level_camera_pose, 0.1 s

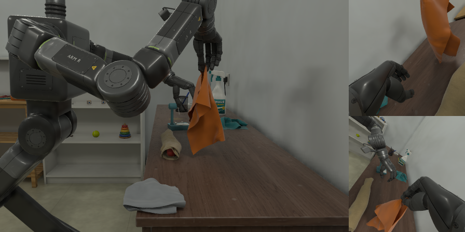R 90 10 896, 7 97 24, 28 -25 93, 0, tips 14 43 124, 24 49 125, 4 49 126, -13 47 121, -28 49 109. L 56 170 1106, 23 97 -9, -91 25 33, 34, tips 15 -22 125, 21 -72 126, 4 -71 126, -13 -72 122, -27 -74 109. Base. Camera 1108, 0 18 98, 100 -1 0
R522503474507597524528475593000t500500500i500500500m500500500r500500500l500500500 L514543526523597491409525533034t500500500i500500500m500500500r500500500l500500500 B500500500

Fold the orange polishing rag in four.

R522503474507597524527475593000t503520492i496487494m501494497 L514543527523597491409525533034
